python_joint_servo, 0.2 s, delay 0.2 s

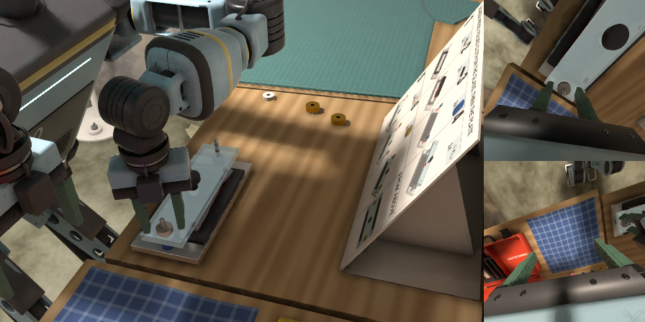R joints 134 63 -72 133 113 -107 75, 359 -261 192, 0 0 -100, 0 100 0, 110. L joints 124 4 -88 106 -89 92 -137, 378 -63 63, 0 0 -100, 86 50 0, 42. Torso joints 305. Camera 799 -549 635, -39 70 -60, 90 42 -9
right.servo_j([2.346, 1.092, -1.251, 2.317, 1.979, -1.859, 1.301])
right.gripper.move(0.110)
left.servo_j([2.161, 0.062, -1.536, 1.850, -1.557, 1.608, -2.399])
left.gripper.move(0.042)
torso.move(0.305)

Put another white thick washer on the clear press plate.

right.servo_j([2.347, 1.089, -1.251, 2.317, 1.979, -1.859, 1.303])
left.servo_j([2.220, 0.155, -1.454, 1.932, -1.467, 1.671, -2.352])
